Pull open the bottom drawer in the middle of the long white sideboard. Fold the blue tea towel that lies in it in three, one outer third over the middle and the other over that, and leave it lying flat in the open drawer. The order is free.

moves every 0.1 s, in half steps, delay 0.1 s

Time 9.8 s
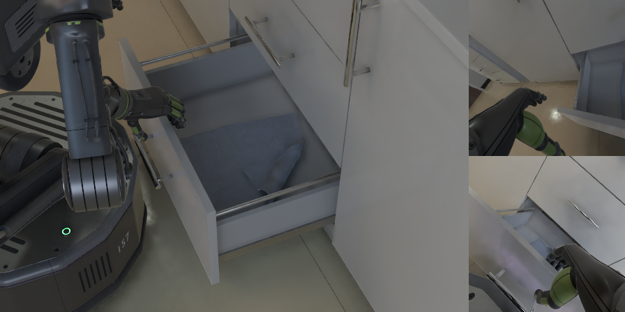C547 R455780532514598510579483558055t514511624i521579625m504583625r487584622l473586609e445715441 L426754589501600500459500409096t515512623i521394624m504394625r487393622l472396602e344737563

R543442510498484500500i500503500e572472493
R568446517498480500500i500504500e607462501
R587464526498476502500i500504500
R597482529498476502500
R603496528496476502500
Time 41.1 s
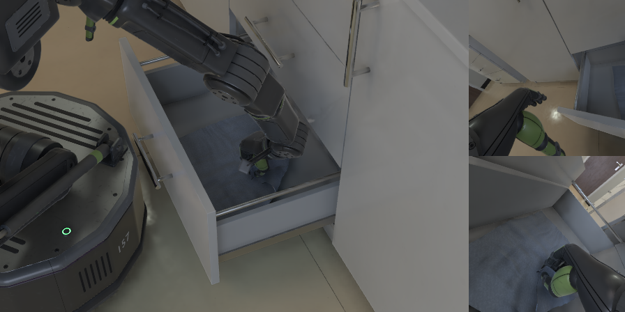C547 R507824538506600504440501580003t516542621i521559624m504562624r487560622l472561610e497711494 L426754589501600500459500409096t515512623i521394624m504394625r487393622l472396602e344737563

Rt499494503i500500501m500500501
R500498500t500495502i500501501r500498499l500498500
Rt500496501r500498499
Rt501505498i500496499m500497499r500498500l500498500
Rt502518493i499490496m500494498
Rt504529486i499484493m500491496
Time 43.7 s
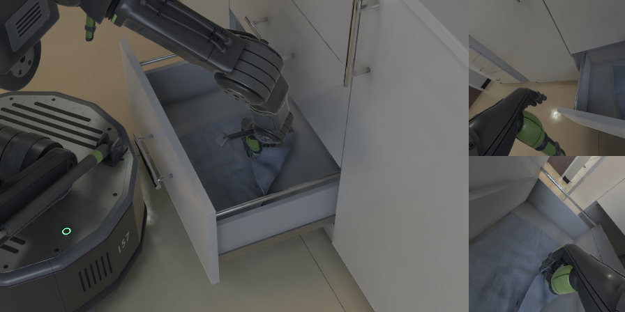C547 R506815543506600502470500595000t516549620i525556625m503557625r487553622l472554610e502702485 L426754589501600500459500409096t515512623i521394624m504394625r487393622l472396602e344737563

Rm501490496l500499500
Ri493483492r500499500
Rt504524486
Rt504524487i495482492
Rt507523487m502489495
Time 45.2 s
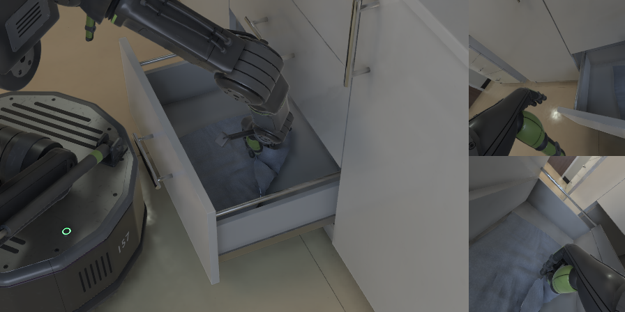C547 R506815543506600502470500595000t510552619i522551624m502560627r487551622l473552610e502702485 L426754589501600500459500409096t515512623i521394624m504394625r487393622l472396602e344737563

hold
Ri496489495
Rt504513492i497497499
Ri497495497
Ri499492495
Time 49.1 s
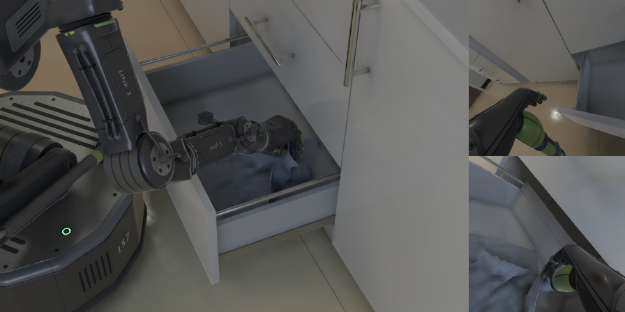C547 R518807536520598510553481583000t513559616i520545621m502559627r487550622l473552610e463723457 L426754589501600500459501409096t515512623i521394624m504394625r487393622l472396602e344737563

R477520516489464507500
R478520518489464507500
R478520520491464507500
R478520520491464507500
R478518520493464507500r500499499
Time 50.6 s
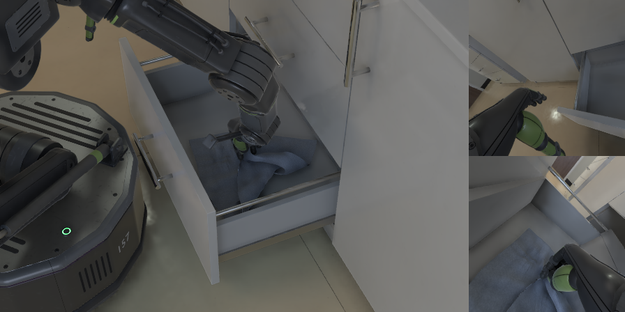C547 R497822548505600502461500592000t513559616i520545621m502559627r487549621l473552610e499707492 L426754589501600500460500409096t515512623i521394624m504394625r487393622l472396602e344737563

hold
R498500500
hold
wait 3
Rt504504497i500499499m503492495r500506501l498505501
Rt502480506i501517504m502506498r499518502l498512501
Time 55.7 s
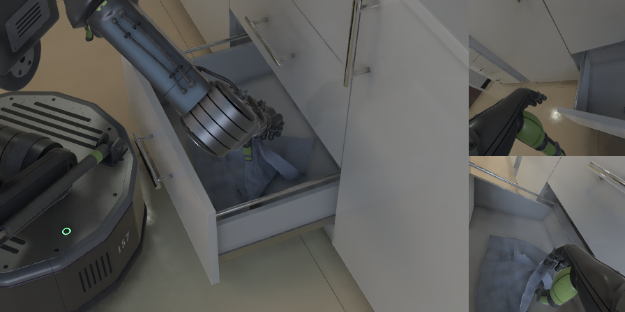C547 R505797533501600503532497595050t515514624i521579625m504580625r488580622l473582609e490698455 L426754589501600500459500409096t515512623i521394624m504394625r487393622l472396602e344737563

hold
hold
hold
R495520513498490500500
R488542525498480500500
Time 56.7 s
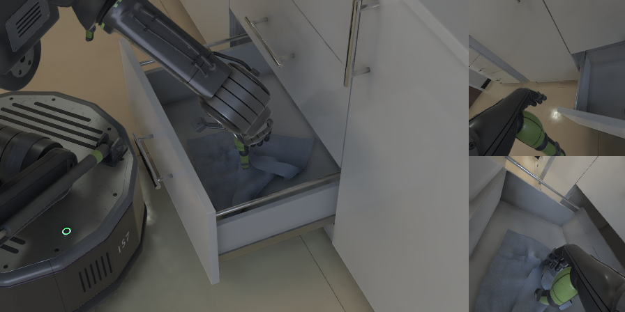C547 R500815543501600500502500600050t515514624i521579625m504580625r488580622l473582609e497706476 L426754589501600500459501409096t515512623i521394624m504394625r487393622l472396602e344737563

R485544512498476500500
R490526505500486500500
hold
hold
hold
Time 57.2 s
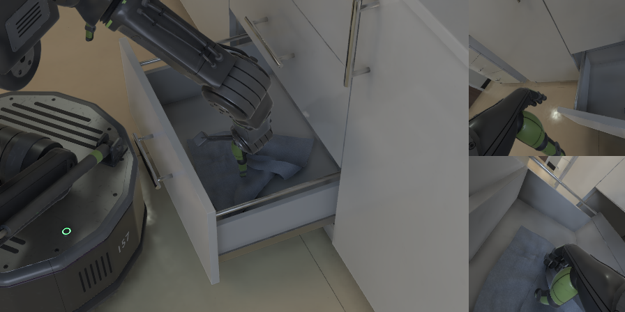C547 R498821544500600500491500600050t515514624i521579625m504580625r488580622l473582609e497709483 L426754589501600500460500409096t515512623i521394624m504394625r487393622l472396602e344737563

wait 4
Ri500491501m500514501
Rm500515501
Ri500490500m500515501
Ri500492499m500516499
Rm500515498
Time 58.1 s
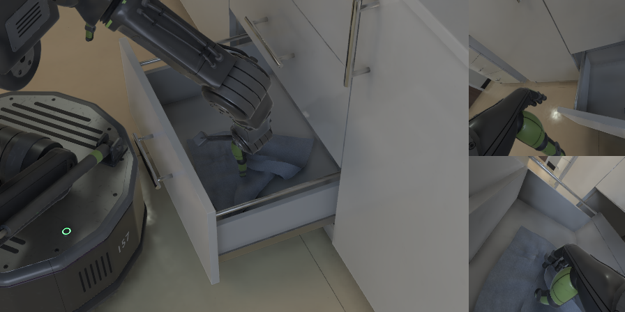C547 R498821544500600500491500600055t515514624i521567626m504601626r488580622l473582609e497709483 L426754589501600500460500409096t515512623i521394624m504394625r487393622l472396602e344737563

Rm500512498
hold
hold
hold
R500474498
R500450498
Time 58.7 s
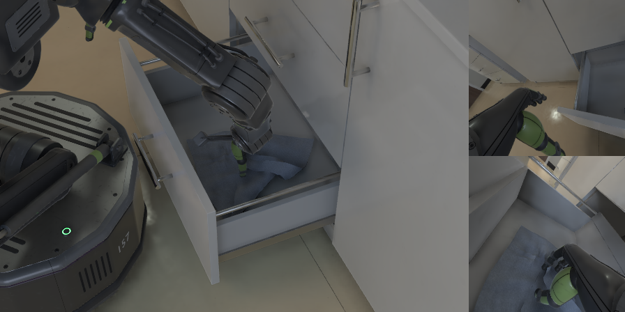C547 R498820544500600500491500600058t515514624i521565625m504610625r488580622l473582609e498707482 L426755589501600500460500409096t515512623i521394624m504394625r487393622l472396602e344737563

R504434500500508500500
R506430501500518500500
R510442501500526500500
R512458501502532500500
R514470501502534502500
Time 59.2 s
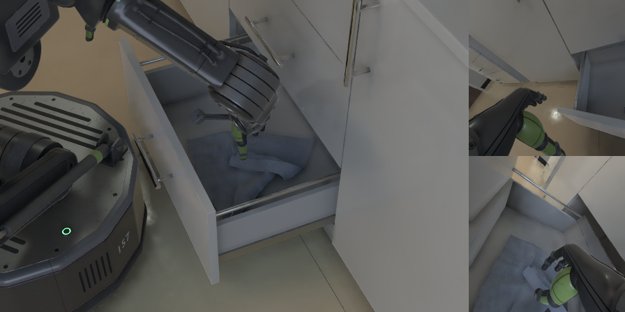C547 R500804544501600501509499600058t515514624i521565625m504610625r488580622l473582609e498700470 L426754589501600500459500409096t515512623i521394624m504394625r487393622l472396602e344737563

R516474500502534500500
R516476502502534500500
R514478501502534500500
R514478503502530500500
R510482501502526500500
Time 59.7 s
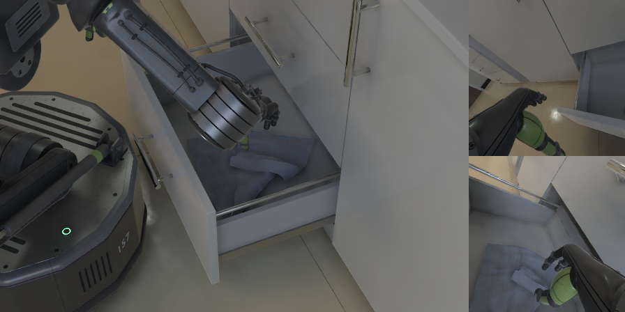C547 R504799544501600502536498593058t515514624i521565625m504610625r488580622l473582609e490705461 L426754589501600500459500409096t515512623i521394624m504394625r487393622l472396602e344737563

R506488501
R502496502500504498500
hold
hold
hold
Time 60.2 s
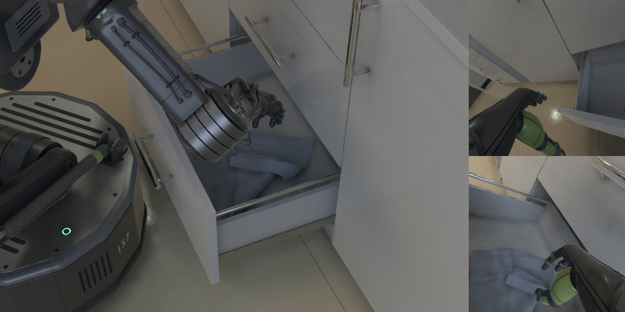C547 R505797544502600503544497589058t515514624i521565625m504610625r488580622l473582609e488706460 L426754589501600500459500409096t515512623i521394624m504394625r487393622l472396602e344737563

R503506508498512502500i500514500m500491501
R508516517498524502500m500485501
R513520525500532500500
R515522527500534500500m500489500e463552528
R515522527498534502500m500489500e465550534
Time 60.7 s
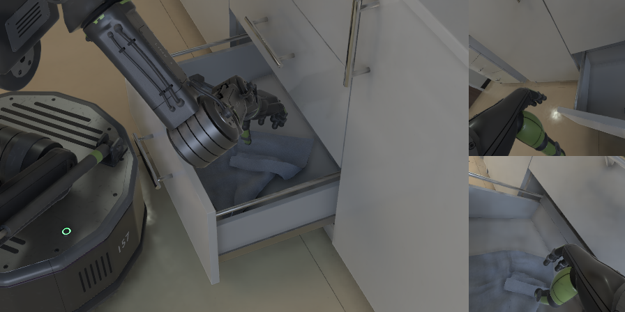C547 R507801548501600502560497580058t515514624i521578625m504596626r488580622l473582609e481716464 L426754589501600500459501409096t515512623i521394624m504394625r487393622l472396602e344737563

R515522527498536502500m500489500e462550538
R513522525498536500500m500488500
R515522527498536500500t501505500i500498500m500501500
R513524525498536500500t501500500i500501500m500496500
R513526525498536500500t500499500i500501500
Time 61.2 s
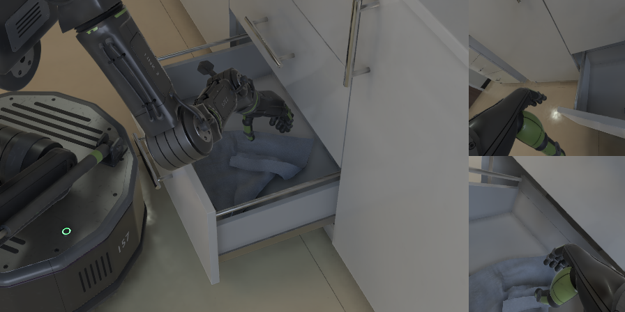C547 R511807555500600500583500556050t515516624i521578625m504584626r488580622l473582609e471729476 L426754589501600500459501409096t515512623i521394624m504394625r487393622l472396602e344737563

R512528523500534500500
R512530523500536500500
R508536519498536500500
R508538519500536500500
R508540517500534500500
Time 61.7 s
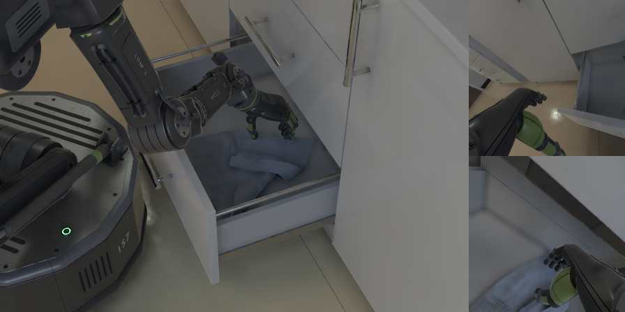C547 R514816560499600500597501526050t515514624i521579625m504580626r488580622l473582609e462736493 L426754589501600500459500409096t515512623i521394624m504394625r487393622l472396602e344737563

R506538516500532500500
R501534510498522498500
R500528504500510498500
R500516502
R500504500500502500500
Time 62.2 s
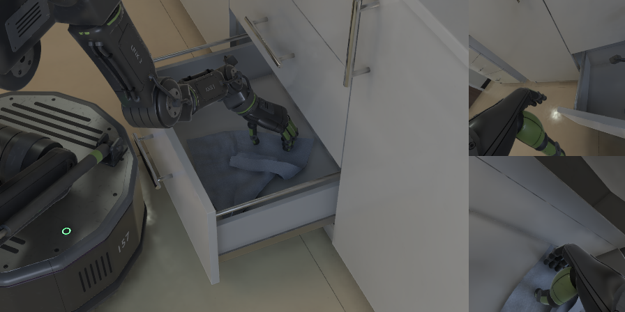C547 R515825563500600500600500506050t515514624i521579625m504579625r488580622l473582609e459736505 L426754589501600500459501409096t515512623i521394624m504394625r487393622l472396602e344737563

hold
hold
R492504505498492500500
R483504516500482500500
R475504527500474500500t501500500
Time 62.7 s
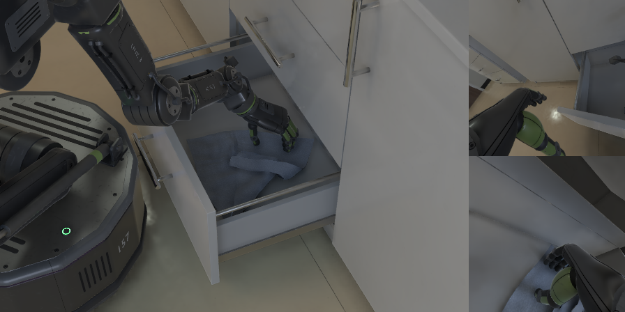C547 R514825564500600500600500509050t514514624i521579625m504580625r488580622l473582609e459736505 L426754589501600500459501409096t515512623i521394624m504394625r487393622l472396602e344737563

R471504531500470500500m501500500
R469504533500466500500
R467504531500466500500t502499500i499500500
R467504531500466500500
R467504533500466500500
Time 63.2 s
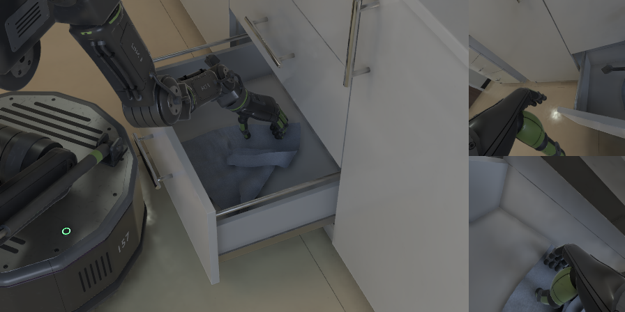C547 R507826572500600500593500536049t514515624i521580625m505579625r488580622l473582609e459736504 L426754589501600500459501409096t515512623i521394624m504394625r487393622l472396602e344737563

R471504531500466500500
R473504527500470500500
R480504518500478500500t502499501i501500500m499500500
R487504509
Rt503499501
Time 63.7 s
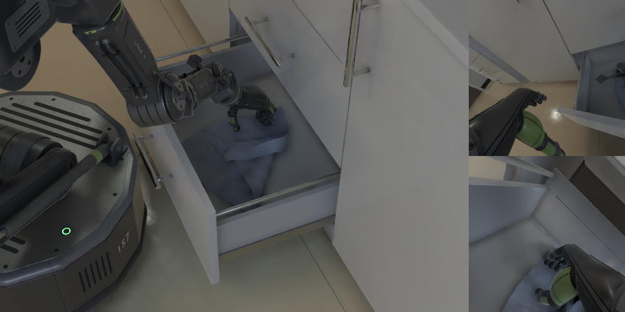C547 R501826579500600500582500557050t514514624i521580625m504579625r488580622l473582609e461736505 L426754589501600500459501409096t515512623i521394624m504394625r487393622l472396602e344737563

R496504498
hold
hold
R498484496
R498460496
R498442484500490498500t499500500
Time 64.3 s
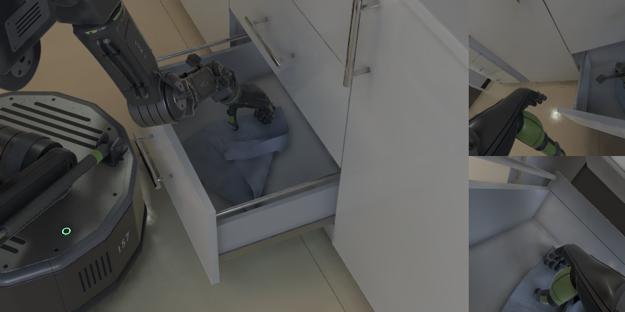C547 R501823579500600500582500558051t517514625i521579625m504579625r488580622l473582609e462736502 L426755589501600500460500409096t515512623i521394624m504394625r487393622l472396602e344737563

R499436468500480498500
R497448454502472500500t498501499
R497464446502468500500e552464418
R496474442500466500500
R496474442500464500500
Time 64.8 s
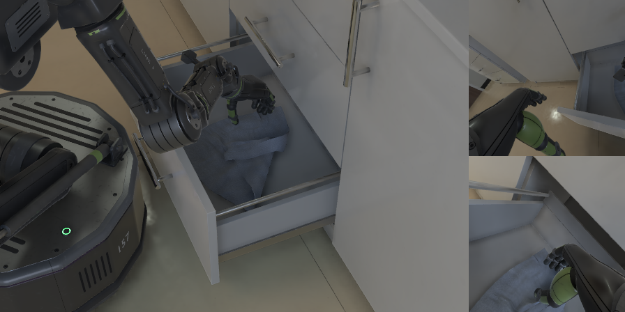C547 R501810567501600501565498576050t515515624i521580625m504579625r488580622l473582609e473728481 L426754589501600500459500409096t515512623i521394624m504394625r487393622l472396602e344737563

R498474442502464500500
R498476444502466498500
R499478448500468498500
R497480454500472500500
R499486472500484502500
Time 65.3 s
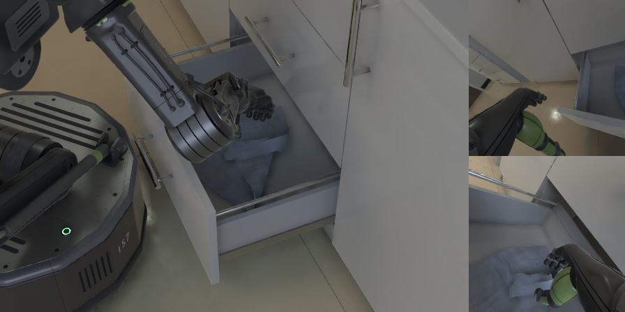C547 R500804554502600503541497591050t515515624i521580625m504579625r488580622l473582609e486714467 L426754589501600500459500409096t515512623i521394624m504394625r487393622l472396602e344737563

R499496490500494502500
R500498500
hold
hold
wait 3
R502500502
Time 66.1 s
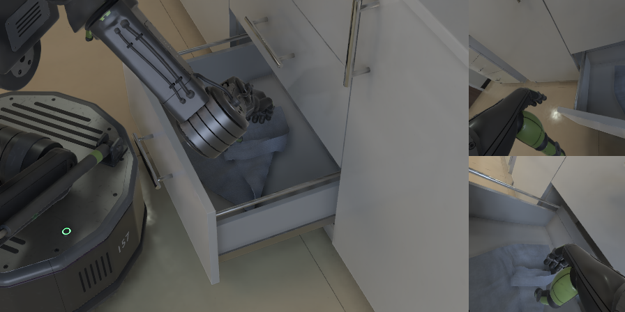C547 R500803552501600503537497593050t515514624i521580625m504579625r488580622l473582609e487712466 L426754589501600500459501409096t515512623i521394624m504394625r487393622l472396602e344737563

hold
hold
R501514510496488498500t500503500i500496500m500497500r500496500l500496500
R500528522494476499500t500505500i500495500m500495500r500495500l500495500
R503536528492468501500i500495500r500495500l500495500
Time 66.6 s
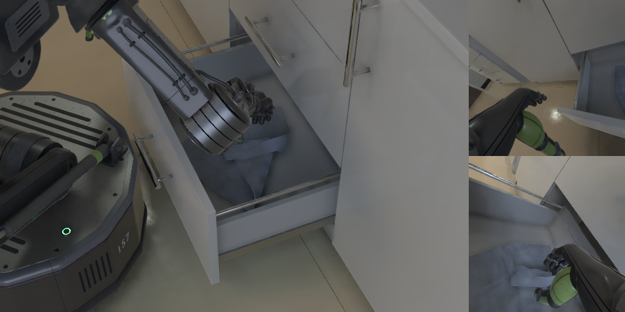C547 R501806554501600501528499596045t515517624i521577625m504577625r488577622l473579609e491711471 L426754589501600500460501409096t515512623i521394624m504394625r487393622l472396602e344737563

R503538528492466501500i500499500m500499500l500497500
R507534525492470499500t501512498i500494499m500497499
R500534522492472501500t500503500i500498500m500499500
R502536518494476501500t500499500i500499500
R505544514496484498500t499495501
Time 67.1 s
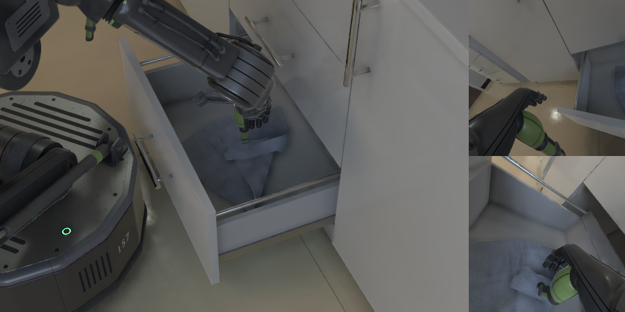C547 R502817561502600495501505600036t515522624i521572625m504574625r488574622l473576609e500707494 L426754589501600500459501409096t515512623i521394624m504394625r487393622l472396602e344737563

R503552508496490498500
R500544502
R500530500
R498516498
hold
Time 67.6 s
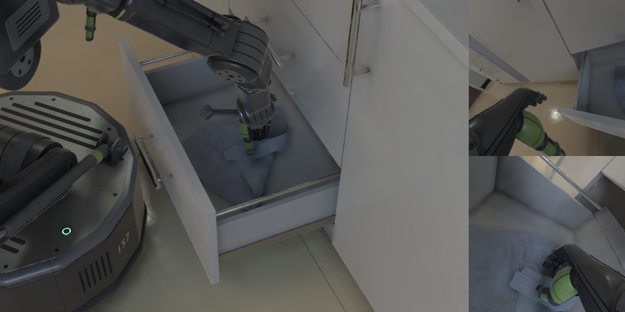C547 R503825562502600495498505600037t515520624i521571625m504573625r488574622l473576609e498709506 L426754589501600500460501409096t515512623i521394624m504394625r487393622l472396602e344737563

Ri500503501
hold
R497508492t500491500i500513501m501510501r500508500l500509500
R497510488500500500500t500476500i500529500m501523501r500519500l500519498
R496510484502500500500t501465497i499542496m501538498r500526501l499525494
R496512482t502466494i499540493m501538496r500524500l500518493
R495512486t502475492i500524492m501533494l500510495
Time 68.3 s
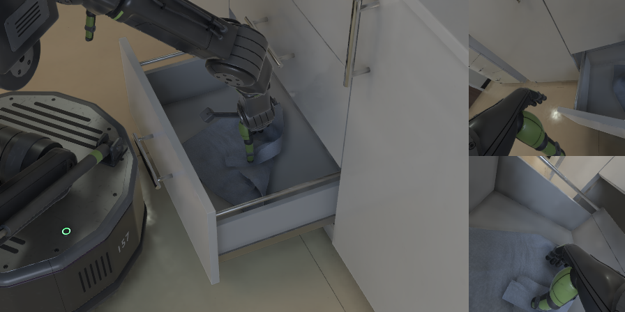C547 R503825560503600497498503600096t516488623i520610622m504604624r488600623l472600605e497710504 L426754589501600500459501409096t515512623i521394624m504394625r487393622l472396602e344737563

R495510488t500493497i501500500m501521495
R493508491t499505502i501491504m500508498r500502499
R495508490t499510505i500490505m499494503
R495508488t499508504i500492504m499485506
R494510484i500491504m499483505
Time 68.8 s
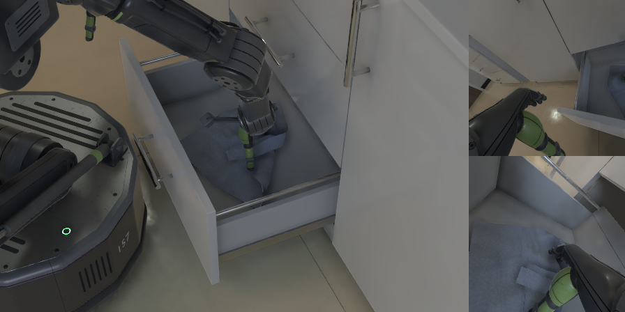C547 R503826560503600498498502600096t515485622i521610622m504619622r487606621l472604602e497711503 L426754589501600500460501409096t515512623i521394624m504394625r487393622l472396602e344737563

R494514482496500500500t500505501i500490503m499483504
R494514480t500504502i500491503m500483504
R494514479m500484503
R494516479t500505502m500486503
R494516477492498501500m500488503
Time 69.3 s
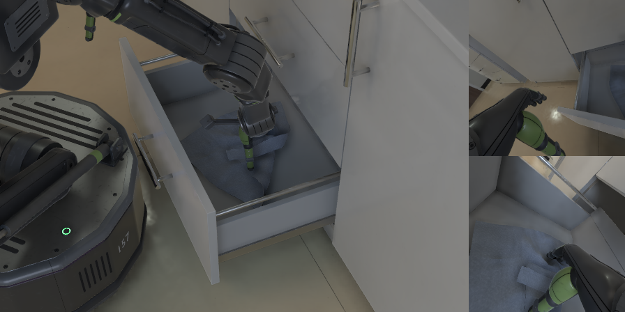C547 R504825559503600500498500600096t515488623i521602625m503607624r487606621l472604602e497711501 L426754589501600500459501409096t515512623i521394624m504394625r487393622l472396602e344737563

R494516477i501500500
R494516477i501501500m501491502
R493516475i501503499
R493516475492500501500i501503499
R494516477t500499500i500503499m501492502
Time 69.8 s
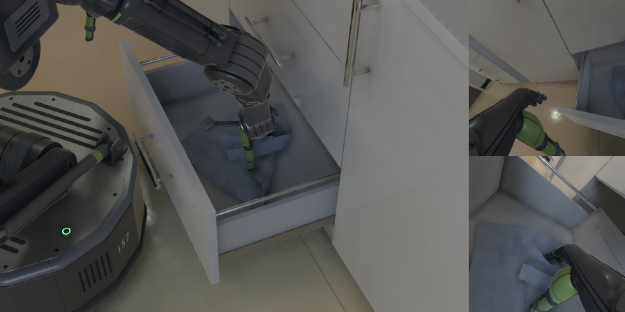C547 R504825557503600500497500600096t515491624i522602626m504605625r487606621l472604602e497711500 L426754589501600500459501409096t515512623i521394624m504394625r487393622l472396602e344737563

R494516477i500504499
R494514477
R494514479t500499500i500503499m501492502
Ri500501500
Rt500498499
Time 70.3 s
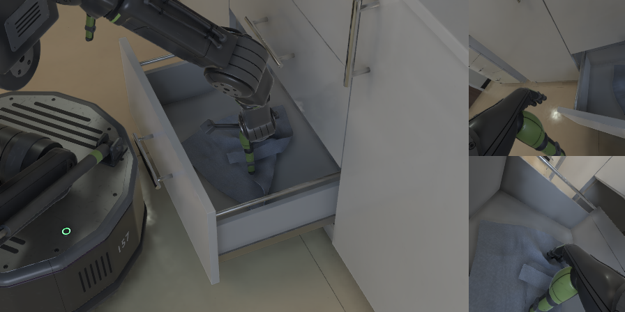C547 R504825555503600500497500600096t514489623i522606624m504606625r487606621l472604602e497710498 L426754589501600500459501409096t515512623i521394624m504394625r487393622l472396602e344737563

Rt501499500
R492514485
Rm500491502
hold
R492510485492500501500t501509501i499488501m500496501r500491500l500494503
R492494485494500501500t500512501i499485501m500499500r500488500l500491505
R493476489496500502500t500515501i500486500r500488500
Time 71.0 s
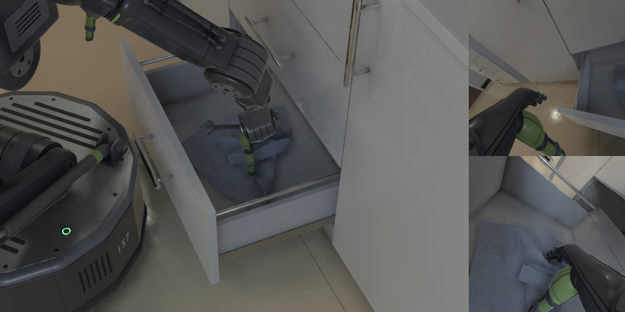C547 R504825554503600500497500600096t515491624i521599625m504606625r488601622l472601604e497710496 L426754589501600500459500409096t515512623i521394624m504394625r487393622l472396602e344737563

R496462498t500513501i500489500m500501500r500488500l500494503
R496462502t500513500i500488500r500488500l501492503
R497472506t500513500i500487500m500501500r500488500l501491502
R497484510498500500500t500511500i500488500r500488500l500489501
R499490514498500500500t500510500i500495500r500488500l500488500
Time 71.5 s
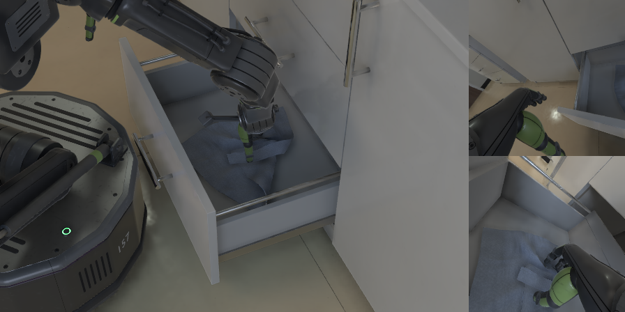C547 R503818554502600499497501600064t515513624i521578625m504606626r488582622l473587609e500706492 L426754589501600500460500409096t515512623i521394624m504394625r487393622l472396602e344737563

R499496514496500500500t500508500i500495500r500495500l500489500
R500498516t501506499i500496499m500496500r500508500l500505500
R498500516496500500500t500498500i500499500m500499500r500505500l500505500
R497502514t500501500i500499500m500488500r500495500l500497500
R497502514498500500500m500488500r500495500l500491500
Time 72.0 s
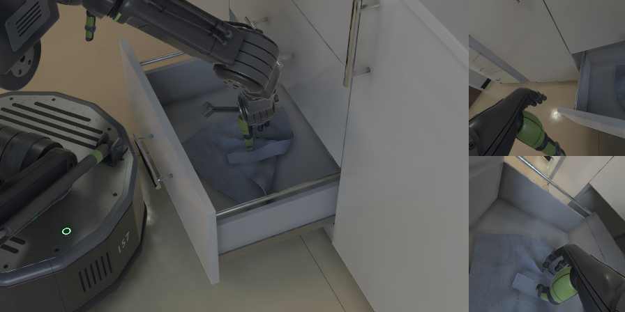C547 R503817559502600496497504600052t515520624i521572625m504603626r488579622l472581609e501705497 L426754589501600500460500409096t515512623i521394624m504394625r487393622l472396602e344737563

R499506510498500500500m500489500r500495500l500496500
R501506508m500488500r500497500l500497500
R500508504m500488500
R498508502m500488500
R498510500m500488500
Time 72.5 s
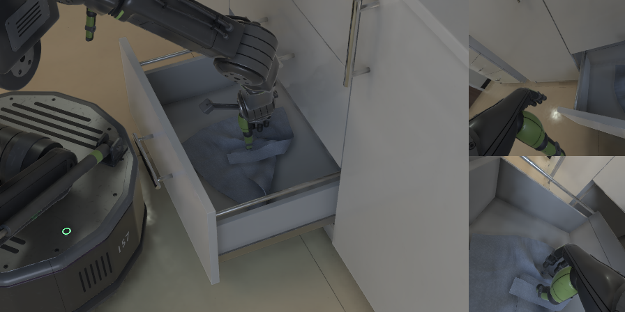C547 R503820560501600495497505600040t515522624i521571625m504582626r488572622l472574610e501706501 L426754589501600500459500409096t515512623i521394624m504394625r487393622l472396602e344737563

R500508500t500505499i500497500m500499500
R500508500t501519495i500490498m500498499
R498508500t500499500i500501500m500495500
R500510502m500494500
R502510500i500506501m500495500
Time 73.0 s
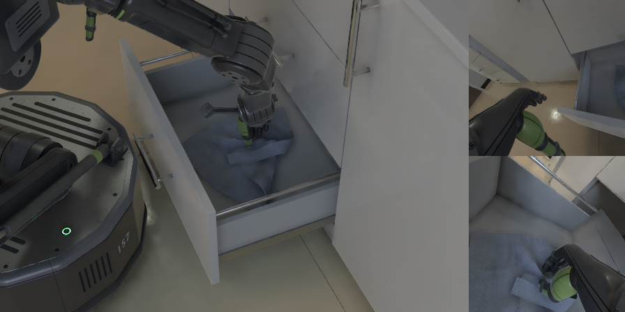C547 R503822560501600495497505600030t515527624i521569625m505574625r488572622l472574610e499707503 L426754589501600500459500409096t515512623i521394624m504394625r487393622l472396602e344737563

R500510500
R498510500
hold
hold
hold
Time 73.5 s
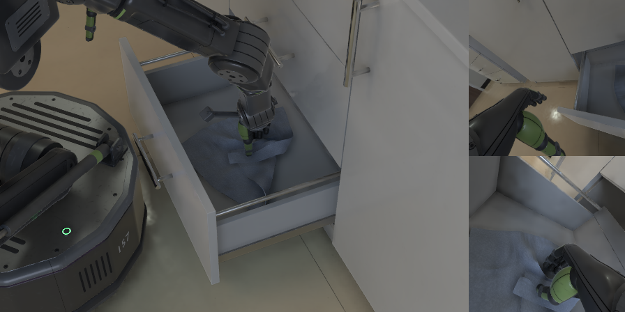C547 R503824561501600495497505600034t515522624i521571625m505572625r488572622l472574610e498709505 L426754589501600500459500409096t515512623i521394624m504394625r487393622l472396602e344737563

hold
hold
R498500498
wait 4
R500508498
R500514498
R500518496500500500500
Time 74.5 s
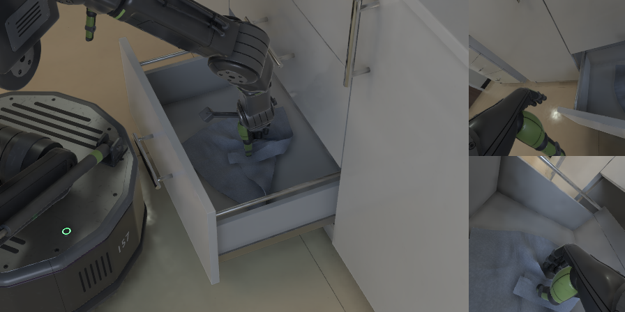C547 R503825561501600496498504600034t515521624i521570625m505571625r488572622l472574610e498709506 L426754589501600500459501409096t515512623i521394624m504394625r487393622l472396602e344737563

R499520494500500500500t501502501m499500501
R497520492500500500500m499501501
R497520492i500503501
R497520492t500504500
Ri500503501
Rt500497500i501511501m500509501r500507500l500507500
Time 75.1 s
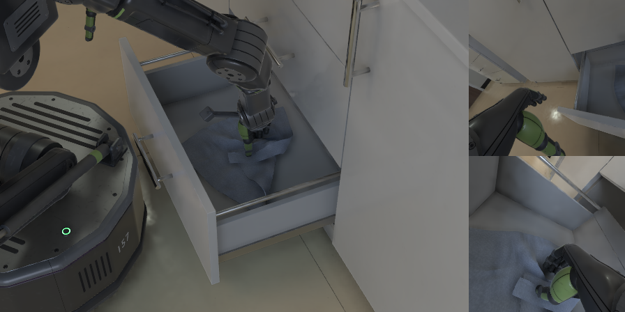C547 R503825561501600496498504600035t515520625i521570625m504570625r488572622l472574610e498709506 L426754589501600500459501409096t515512623i521394624m504394625r487393622l472396602e344737563

R497516490t500494500i501514501m500512501r500508500l500508500
R497514488t500493500i501515501m500513501
R497514486t500492500i500513500m500510500
R496514484t500493500i500510500m500508501
R497516486496500500500t500494500
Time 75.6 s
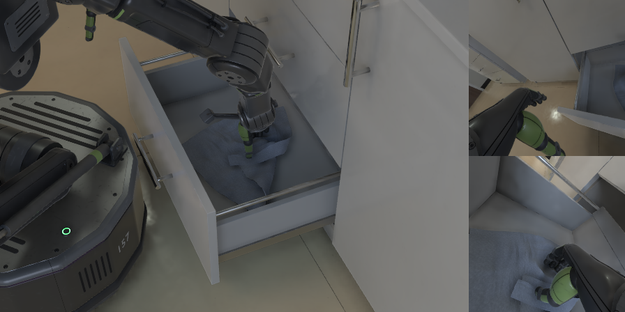C547 R503825560501600497498503600052t515516624i521583625m504583625r488580622l472582610e498709504 L426754589501600500460501409096t515512623i521394624m504394625r487393622l472396602e344737563

R497514488t500494500m500503501
Rt499500500i500503500r500499500l500499500
Rt500508499i500497500m500499500
Rt501516498i500492500m500496500
Rt502524496i500487499m500493500r500499500
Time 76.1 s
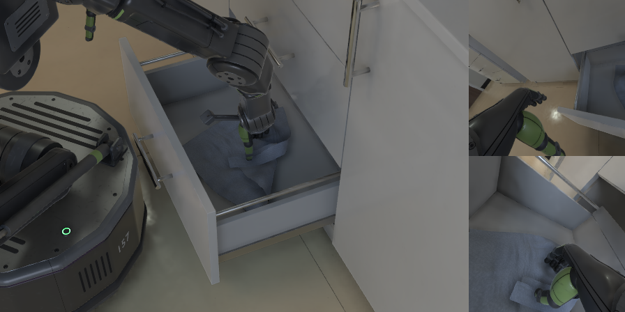C547 R503825559501600497498503600046t515522623i521583625m504583625r488579622l472581610e498709504 L426754589501600500459501409096t515512623i521394624m504394625r487393622l472396602e344737563

Rt502519497i500488499
Rt501510498i500490499m500495500r500496500l500497500
Rt500501501m500496500r500494500l500494500
Rt499496502i500498501r500494500l500493500
Rt499494502i500500501r500496500
